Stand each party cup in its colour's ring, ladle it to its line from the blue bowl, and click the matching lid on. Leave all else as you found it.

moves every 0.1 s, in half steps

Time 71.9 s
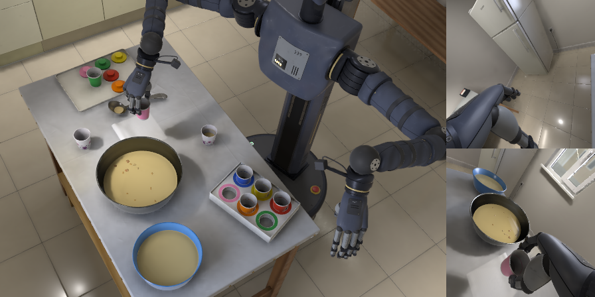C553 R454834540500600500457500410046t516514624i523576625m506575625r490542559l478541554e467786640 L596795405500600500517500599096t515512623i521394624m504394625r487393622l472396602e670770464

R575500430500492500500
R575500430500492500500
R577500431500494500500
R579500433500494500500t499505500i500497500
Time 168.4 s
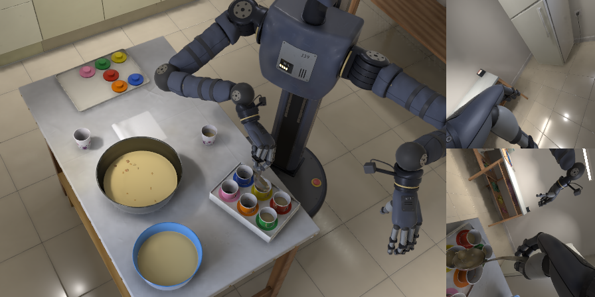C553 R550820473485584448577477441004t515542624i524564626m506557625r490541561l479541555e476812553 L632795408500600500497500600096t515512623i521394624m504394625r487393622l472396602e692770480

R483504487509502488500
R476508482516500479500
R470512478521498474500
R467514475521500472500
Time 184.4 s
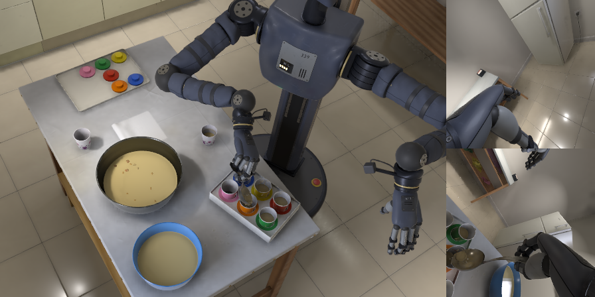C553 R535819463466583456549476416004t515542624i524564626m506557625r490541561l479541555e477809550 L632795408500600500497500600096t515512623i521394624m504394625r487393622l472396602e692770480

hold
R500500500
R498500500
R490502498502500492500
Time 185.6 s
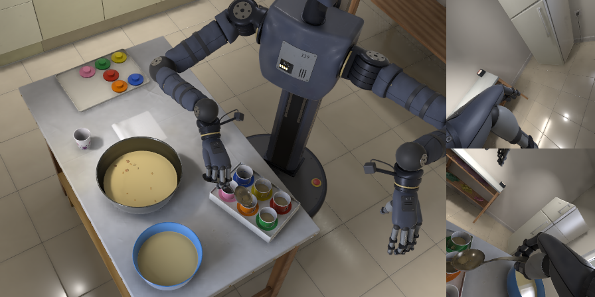C553 R520825459503593465533466412004t515542624i524564626m506557625r490541561l479541555e471812562 L632795408500600500497500600096t515512623i521394624m504394625r487393622l472396602e692770480

R440500475502522484500
R432496468501528488500
R426496465500532490500
R425494463501534494500e501490486
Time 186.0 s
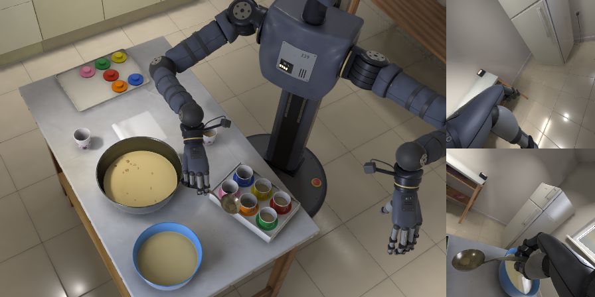C553 R507825454505593465514464408004t515542624i524564626m506557625r490541561l479541555e471813563 L632795408500600500497500600096t515512623i521394624m504394625r487393622l472396602e692770480

R426494459502536500500
R430494458501536504500
R434496459501534504500
R435494457501534504500
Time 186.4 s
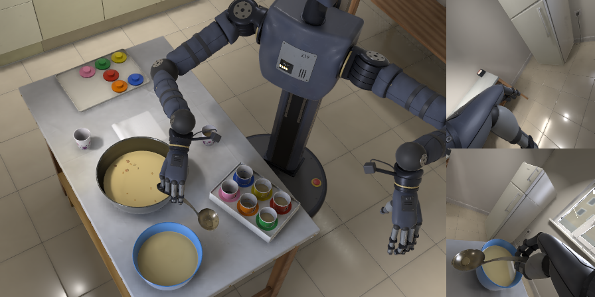C553 R489824444495594466486466407004t515542624i524564626m506557625r490541561l479541555e473811557 L632795408500600500497500600096t515512623i521394624m504394625r487393622l472396602e692770480

R437494455500536506500
R441494456500534506500
R447496458500532506500
R456500462500528506500
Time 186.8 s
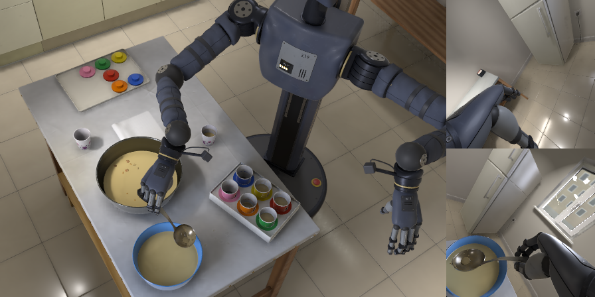C553 R476823435485594469467466412004t515542624i524564626m506557625r490541561l479541555e479807547 L632795408500600500497500600096t515512623i521394624m504394625r487393622l472396602e692770480

R469506468502522507500
R482514473504516507500
R495522478506510510500
R506534483507504512500
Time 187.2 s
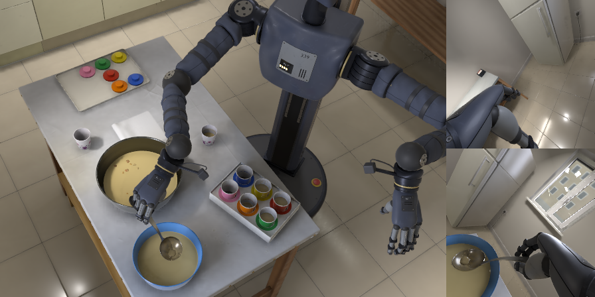C553 R469826429476594475455467417004t515542624i524564626m506557625r490541561l479541555e485805539 L632795408500600500497500600096t515512623i521394624m504394625r487393622l472396602e692770480

R514540487507502512500
R510540492504500507500e515506491
R505536497e504506499
R497536503499500498500
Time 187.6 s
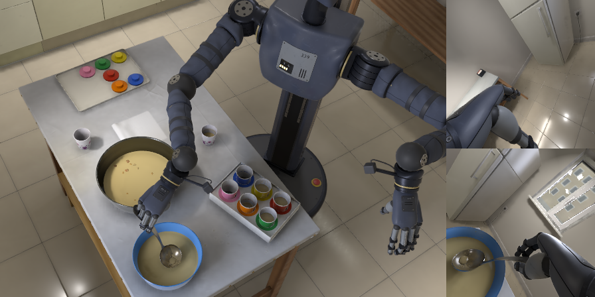C553 R471835426469593480456468416004t515542624i524564626m506557625r490541561l479541555e488806537 L632795408500600500497500600096t515512623i521394624m504394625r487393622l472396602e692770480

R495536505495500495500
R492534506494500492500
R492534508494500492500
R487528511491500487500
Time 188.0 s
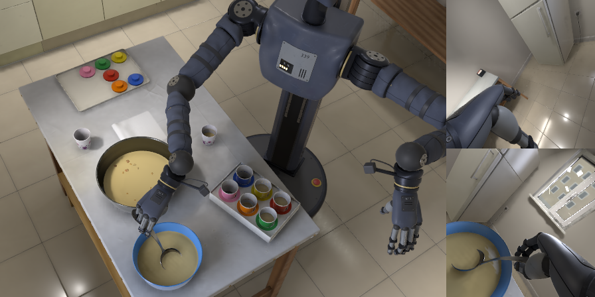C553 R469843427474593476455466417003t515542624i524564626m506557625r490541561l479541555e488811540 L632795408500600500497500600096t515512623i521394624m504394625r487393622l472396602e692770480

R484524513486500482500
R482518514484500480500
R484512513484500480500
R489498510487500484500
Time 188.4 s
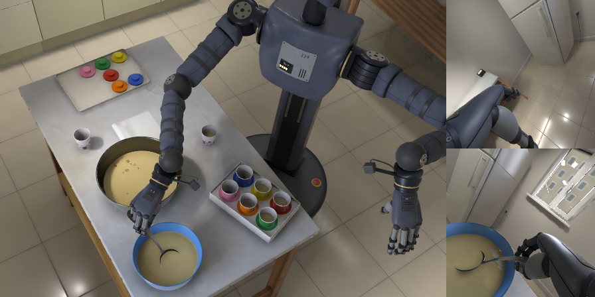C553 R466848430487593466450464421004t514542624i524564626m506557625r490541561l479541555e484816546 L631795408500600500497500600096t515512623i521394624m504394625r487393622l472396602e692770480

R494486507492500490500
R495482503495500495500
R498482501
R500482502
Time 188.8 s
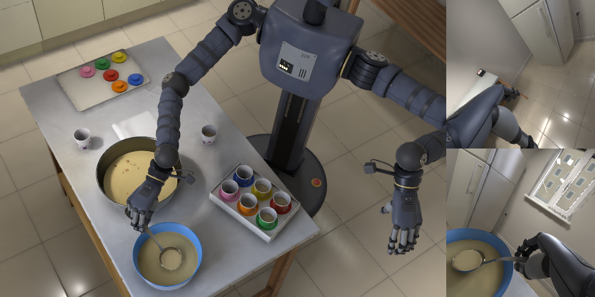C553 R466844431491592462448463423004t514542624i524564626m506557625r490541561l479541555e483816548 L632795408500600500497500600096t515512623i521394624m504394625r487393622l472396602e692770480

R500480502
R500480500
R500482500499500498500
R497484503495500495500
